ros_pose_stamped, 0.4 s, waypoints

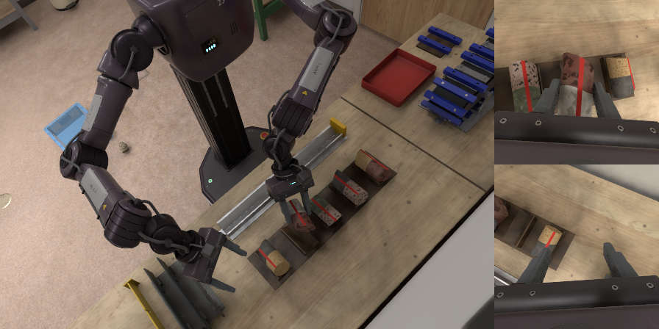R 587 -377 170, 49 30 -82, 52 -86 0, 76. L 572 -161 114, 50 -26 -83, -26 -96 14, 47. Base. Camera 861 -377 982, -49 22 -84, 64 75 -18
right_pose: {position: {x: 0.5873, y: -0.3771, z: 0.1700}, orientation: {x: -0.918, y: -0.256, z: -0.291, w: 0.083}}
right_gripper: {position: 0.0759}
left_pose: {position: {x: 0.5720, y: -0.1609, z: 0.1140}, orientation: {x: 0.950, y: -0.107, z: 0.273, w: 0.105}}
left_gripper: {position: 0.0469}
base: {forward: 0.0000, left: 0.0000, turn_left: 0.000}

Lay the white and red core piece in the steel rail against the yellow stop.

right_pose: {position: {x: 0.5872, y: -0.3772, z: 0.1698}, orientation: {x: -0.918, y: -0.256, z: -0.290, w: 0.083}}
left_pose: {position: {x: 0.5372, y: -0.0821, z: 0.1202}, orientation: {x: 0.905, y: -0.314, z: 0.246, w: 0.149}}
left_gripper: {position: 0.0339}
